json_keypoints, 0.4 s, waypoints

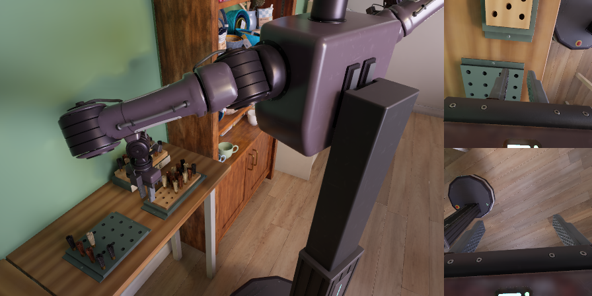R 192 -589 491, 0 0 -100, 0 -100 0, 110. L 385 341 135, 0 0 -100, -92 -39 0, 29. Base. Camera -357 597 839, 65 -51 -56, -61 -79 1
{"right": {"points": [192.2, -589.1, 610.8, 191.9, -523.9, 490.9, 191.9, -653.9, 490.7]}, "left": {"points": [384.9, 340.3, 255.0, 362.7, 331.1, 135.0, 407.8, 350.0, 135.1]}, "base": [0.0, 0.0, 0.000]}

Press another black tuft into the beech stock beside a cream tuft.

{"right": {"points": [192.3, -588.8, 610.8, 192.0, -523.6, 490.9, 191.9, -653.6, 490.7]}, "left": {"points": [326.3, 482.2, 236.2, 303.9, 473.0, 116.2, 349.1, 491.9, 116.3]}, "base": [0.2, 0.0, 0.000]}
